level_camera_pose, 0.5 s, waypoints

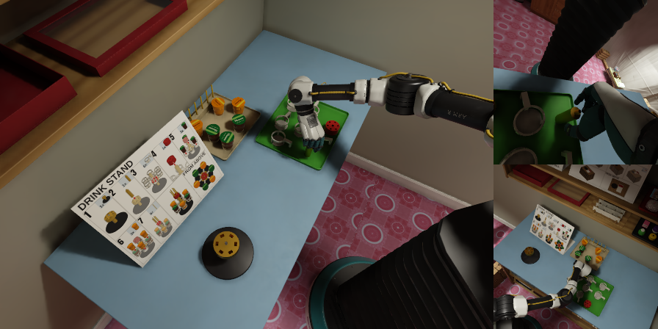R 247 864 641, 0 100 0, 46 0 -89, 29, tips 15 16 125, 15 77 125, 6 44 74, -10 40 66, -21 39 60. Base. Camera 1745, 0 84 54, 100 0 0
R562716410500600500546500411029t500500500i500500500m500500500r500500500l500500500 B500500500

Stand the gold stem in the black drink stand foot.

R562716410500600500546500411021t500505500i500495500m500500501l501500499
